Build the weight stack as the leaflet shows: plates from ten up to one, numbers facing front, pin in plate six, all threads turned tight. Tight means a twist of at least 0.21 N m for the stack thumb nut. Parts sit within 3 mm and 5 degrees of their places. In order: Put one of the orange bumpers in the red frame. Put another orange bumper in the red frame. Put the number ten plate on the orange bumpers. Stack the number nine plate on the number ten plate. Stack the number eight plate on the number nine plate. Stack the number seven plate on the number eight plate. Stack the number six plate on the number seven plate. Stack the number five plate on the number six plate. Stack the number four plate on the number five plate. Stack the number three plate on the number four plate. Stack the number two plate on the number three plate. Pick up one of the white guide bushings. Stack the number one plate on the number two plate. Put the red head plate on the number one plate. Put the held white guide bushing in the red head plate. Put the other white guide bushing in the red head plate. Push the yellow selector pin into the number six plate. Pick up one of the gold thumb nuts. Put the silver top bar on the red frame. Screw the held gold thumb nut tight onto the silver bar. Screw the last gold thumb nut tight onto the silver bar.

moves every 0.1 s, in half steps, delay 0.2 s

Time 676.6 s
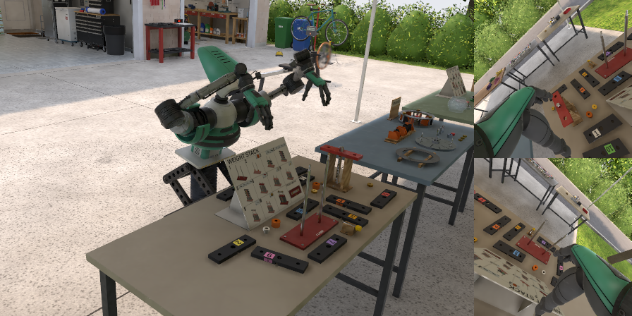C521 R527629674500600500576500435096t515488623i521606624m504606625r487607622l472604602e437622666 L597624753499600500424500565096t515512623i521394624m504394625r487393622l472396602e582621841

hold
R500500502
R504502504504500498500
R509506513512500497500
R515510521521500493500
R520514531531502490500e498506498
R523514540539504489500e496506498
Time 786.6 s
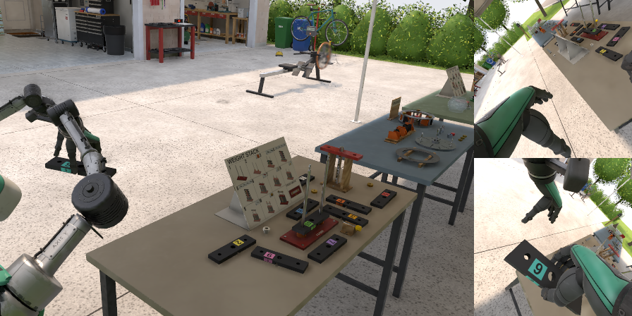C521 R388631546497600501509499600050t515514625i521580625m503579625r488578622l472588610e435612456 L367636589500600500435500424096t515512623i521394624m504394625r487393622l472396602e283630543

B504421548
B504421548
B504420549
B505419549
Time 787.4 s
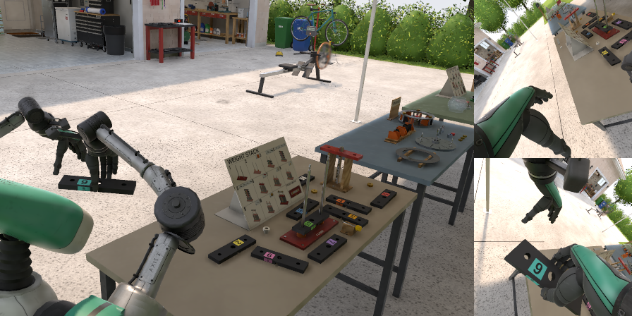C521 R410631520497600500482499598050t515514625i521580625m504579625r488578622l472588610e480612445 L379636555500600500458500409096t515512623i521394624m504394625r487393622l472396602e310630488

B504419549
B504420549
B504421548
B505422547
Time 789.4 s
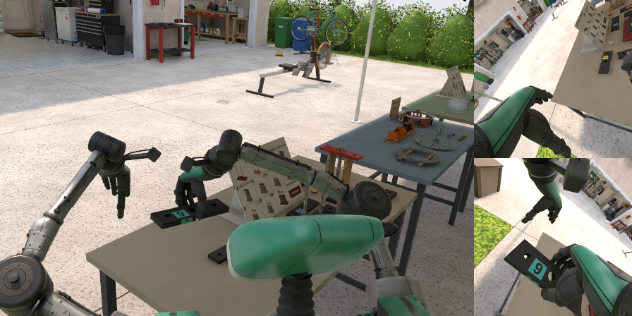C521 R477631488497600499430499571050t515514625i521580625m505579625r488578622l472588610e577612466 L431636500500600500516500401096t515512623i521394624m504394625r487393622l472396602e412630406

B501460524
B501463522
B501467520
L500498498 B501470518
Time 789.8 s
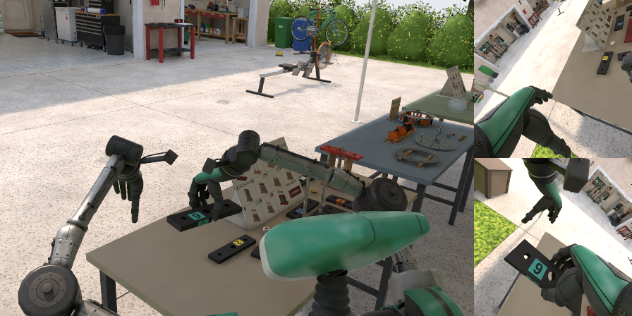C521 R486631487498600498425499566050t515514625i521580625m505579625r488578622l472588610e587612472 L440636495500600500523500403096t515512623i521394624m504394625r487393622l472396602e427630401

B501474516
B500477514
B500481512
B500484509
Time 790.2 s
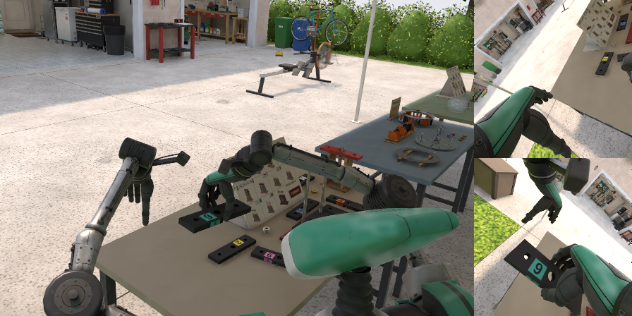C521 R491631487498600498422499563050t515514625i521580625m505579625r488578622l472588610e592612475 L445636493500600500527500404096t515512623i521394624m504394625r487393622l472396602e435630398

B501488507
B500492505
B500496503
hold
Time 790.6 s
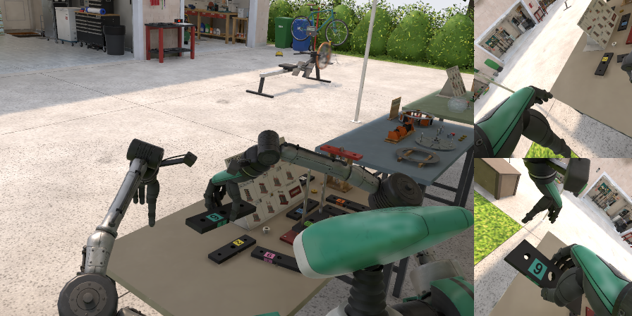C521 R495631487498600498421499561050t515514625i521580625m505579625r488578622l472588610e596612478 L448636492500600500530500404096t515512623i521394624m504394625r487393622l472396602e441630397

hold
hold
R502492498
hold
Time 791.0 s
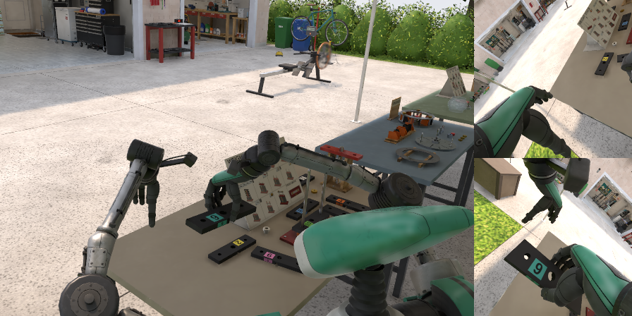C521 R495632487498600498420499560050t515514625i521580625m505579625r488578622l472588610e597612479 L448636492500600500530500405096t515512623i521394624m504394625r487393622l472396602e442630396

hold
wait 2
B502498500
B504495500
B508491501
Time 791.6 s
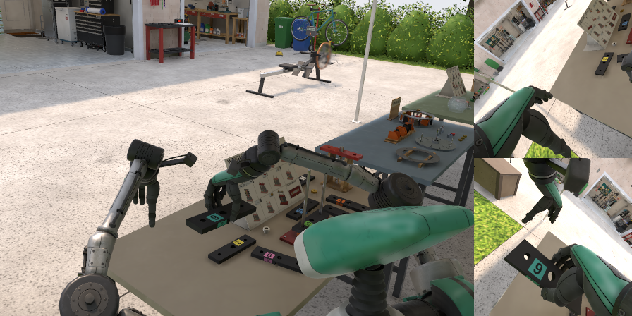C521 R495632487498600498420499560050t515514625i521580625m505579625r488578622l472588610e597612479 L448636492500600500530500405096t515512623i521394624m504394625r487393622l472396602e442630396

B511488501
B515484501
B518480500
B521477501
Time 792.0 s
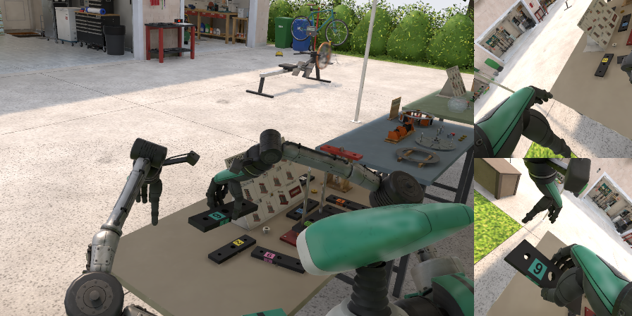C521 R497632491498600498420499560050t515514625i522580625m505579625r488578622l472588610e600612484 L450636496500600500530500405096t515512623i521394624m504394625r487393622l472396602e445630402

B523474501
B526471502
B529468502
B532465502
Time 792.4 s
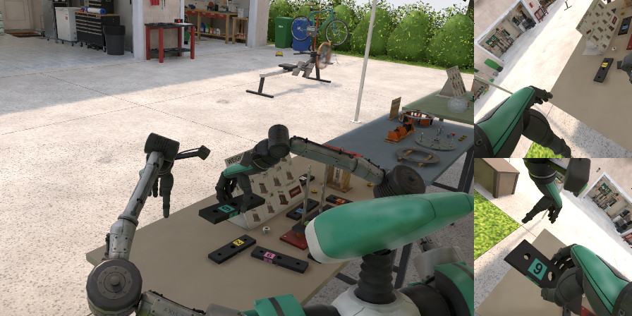C521 R502632501498600498420499560050t515514625i522580625m505579625r488578622l472588610e604612493 L455636505500600500530500405096t515512623i521394624m504394625r487393622l472396602e450630410

B534462501
B536460502
B538458502
B540456502
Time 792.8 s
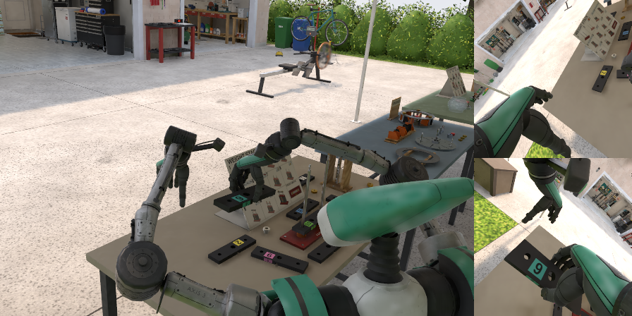C521 R511632516498600498420499560050t515514625i522580625m505579625r488578622l472588610e613612509 L464636521500600500531500405096t515512623i521394624m504394625r487393622l472396602e459630426

Rm500487496r501493498 B541455502
B542454503
B543453503
B544451502
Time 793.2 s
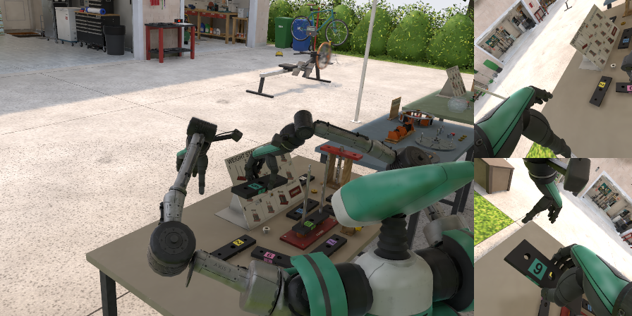C521 R523632537498600498419499559050t515514625i522580625m505579625r488578622l472588610e625612530 L476636541500600500531500405096t515512623i521394624m504394625r487393622l472396602e471630445

B544451502
B544451502
B544452503
B543452503
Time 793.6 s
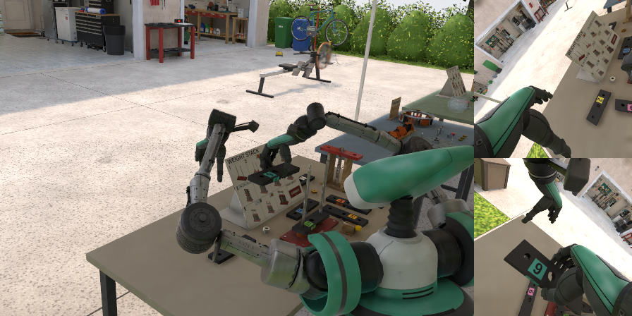C521 R537632562498600498419499559050t515514625i521580625m504579625r488578621l472588610e640612559 L489636566500600500532500405096t515512623i521394624m504394625r487393622l472396602e487630473

B543452503
B542453502
B541455502
B539457502
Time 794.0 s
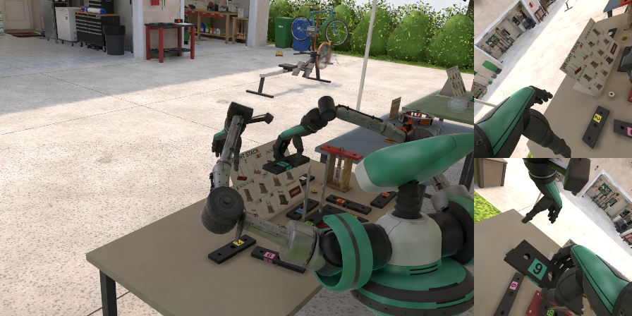C521 R547632582498600498419499558050t515514625i522580625m504579625r488578621l472588610e649612576 L500636585500600500533500405096t515512623i521394624m504394625r487393622l472396602e497630490

B538458502
B536460502
B534462502
B531465502
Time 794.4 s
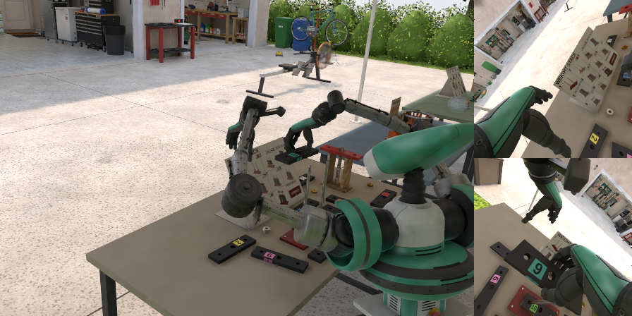C521 R558632603498600498418499558050t515514625i521580625m504579625r488578621l472588610e660612598 L511636606500600500533500406096t515512623i521394624m504394625r487393622l472396602e508630510

B529468501
B526471501
B524474501
B521477501
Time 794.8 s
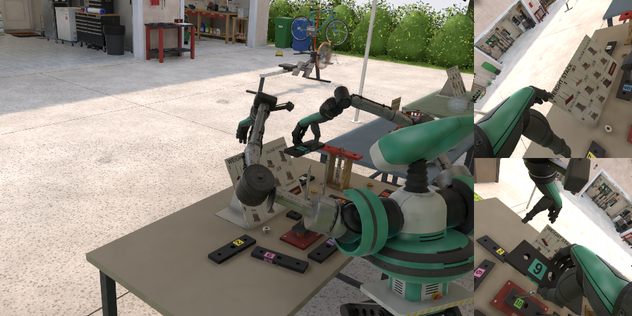C521 R568632622498600498418499557050t515514625i521580625m504579625r488578621l472588610e671612619 L521636625500600500534500406096t515512623i521394624m504394625r487393622l472396602e519630530

Rt502539488m500487497r500494499 B518480501
B514484501
B511488501
B508492500
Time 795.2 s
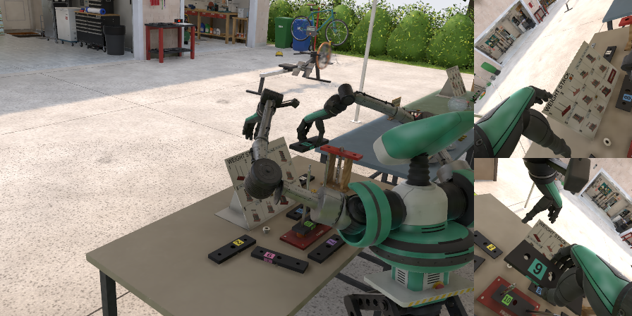C521 R573632631498600498418499557050t515514625i521580625m504579625r488578621l472588610e675612627 L526636634500600500534500406096t515512623i521394624m504394625r487393622l472396602e524630538

B504495500
hold
hold
hold
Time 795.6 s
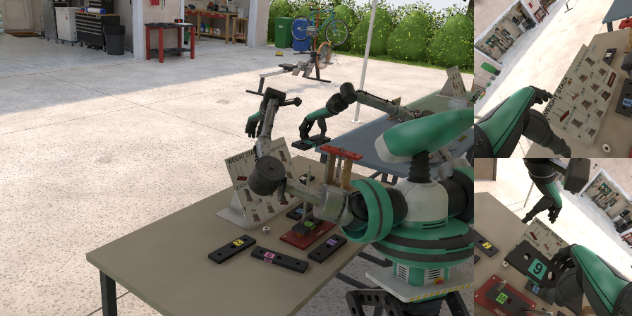C521 R575632636498600498418499557050t515514625i521580625m504579625r488578621l472588610e677612631 L528636638500600500534500406096t515512623i521394624m504394625r487393622l472396602e526630542

hold
hold
hold
hold
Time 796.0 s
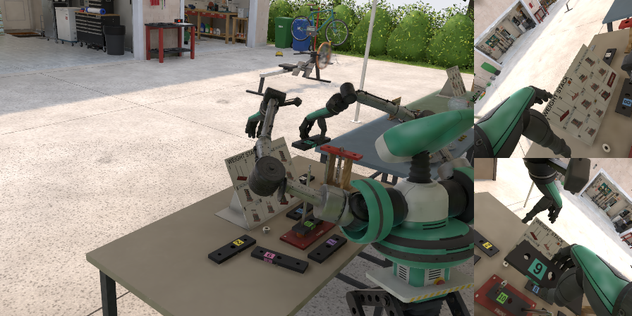C521 R575632635498600498418499557050t515514625i521580625m504579625r488578621l472588610e677612631 L528636638500600500534500406096t515512623i521394624m504394625r487393622l472396602e526630542

hold
R502498494
R502508494
R501518492
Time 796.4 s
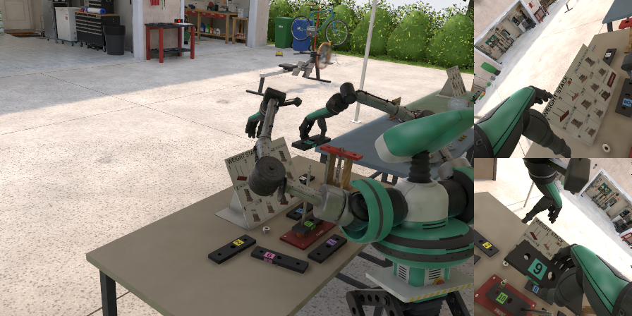C521 R575632635498600498418499557050t515514625i521580625m504579625r488578621l472588610e677612631 L528636638500600500534500406096t515512623i521394624m504394625r487393622l472396602e526630542

R501522490
R501522488500498500500
R503514492
R502502494
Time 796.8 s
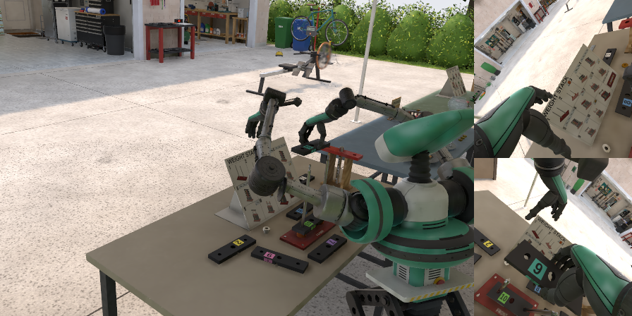C521 R575637634498600498418499557050t515514625i521580625m504579625r488578621l472588610e678613633 L528636638500600500534500406096t515512623i521394624m504394625r487393622l472396602e526630542

R502494496
R502492498
hold
hold
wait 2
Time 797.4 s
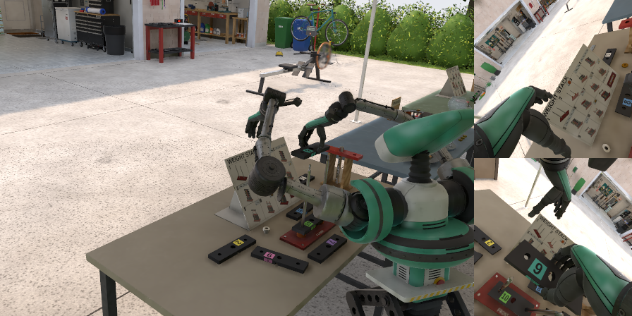C521 R575639633498600498417499556050t515514625i521580625m504579625r488578621l472588610e678614634 L528636638500600500534500406096t515512623i521394624m504394625r487393622l472396602e526630542

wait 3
R515496489502502496500
R528502478503502492500
R538508471503502490500
R538510473503502490500
R527518480e516498503
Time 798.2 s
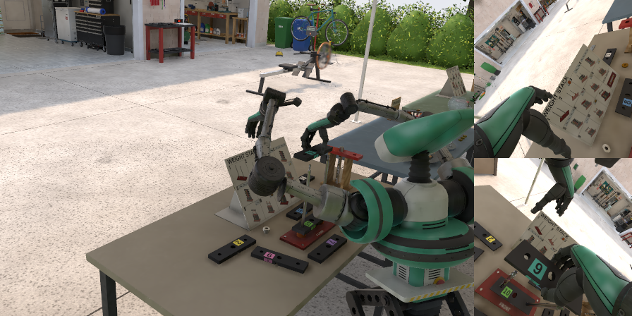C521 R579641630502600499418502557050t515514625i521580625m504579625r488578621l472588610e680614634 L528636638500600500534500406096t515512623i521394624m504394625r487393622l472396602e526630542

R513526491500500496500e510500503
R502530496e504506504
R500526500e502508506
R502520498e502508506
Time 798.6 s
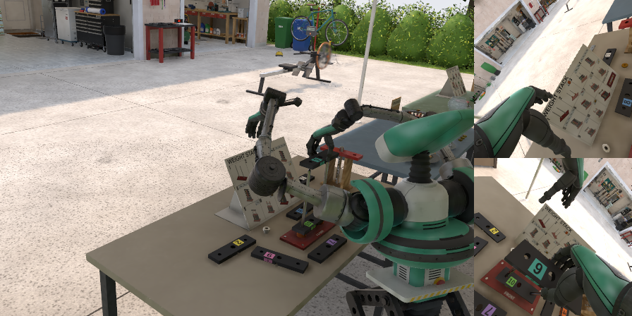C521 R583646628505600500418504558050t515514625i521580625m504579625r488578621l472588610e683614634 L528636638500600500534500406096t515512623i521394624m504394625r487393622l472396602e526630542

R502510498e500506504
R502504496e502504502
Re502500500
hold
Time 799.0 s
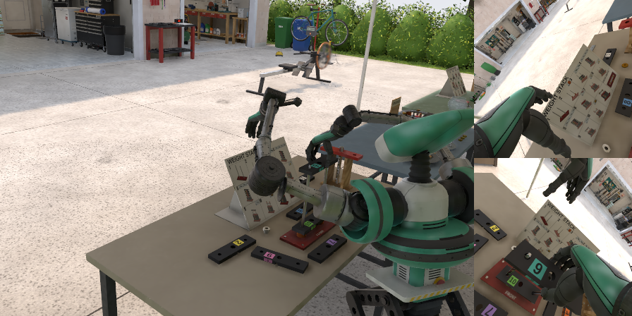C521 R583652628505600500418505557050t515514625i521580625m504579625r488578621l472588610e683616636 L528636638500600500534500406096t515512623i521394624m504394625r487393622l472396602e526630542

hold
R500506498
R500526498
R500556498e505516510
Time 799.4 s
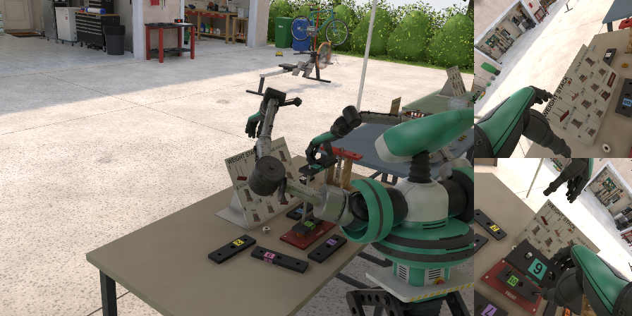C521 R583652628505600500418504558050t515514625i521580625m504579625r488578621l472588610e683616636 L528636638500600500534500406096t515512623i521394624m504394625r487393622l472396602e526630542

R500578498t501539488e503524514
R500596498e501530516
R502602498e497534516
R502606498e495538516
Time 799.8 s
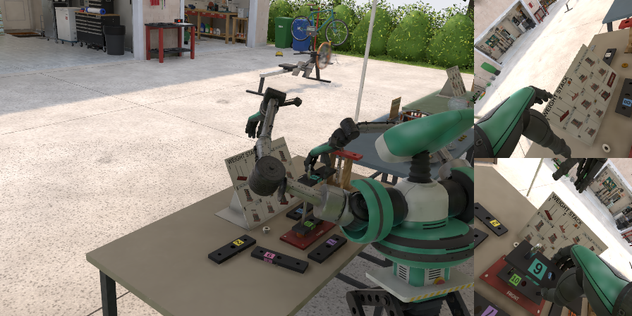C521 R583666628505600500418505557050t515514625i521580625m504579625r488578621l472588610e683619638 L528636638500600500534500406096t515512623i521394624m504394625r487393622l472396602e526630542

R500606498e491542515
R500604498e487542513 Le500500502
R500600498e485538509
R502582498e489532507
